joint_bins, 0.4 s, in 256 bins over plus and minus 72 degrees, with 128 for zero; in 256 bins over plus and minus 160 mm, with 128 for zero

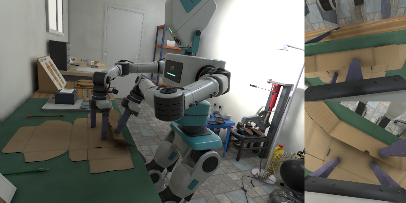R joints 83 7 -92 73 -96 85 -133, 496 8 15, 1 0 -100, -33 94 0, 128. L joints 78 30 -89 126 -124 90 -85, 408 67 43, 37 -5 -93, 0 100 -6, 0. Torso joints 312. Base. Camera 538 824 422, -34 -90 -27, -94 31 12

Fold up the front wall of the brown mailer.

128 128 128 128 128 128 128 255 136 123 139 128 156 142 131 0 128 128 128 128
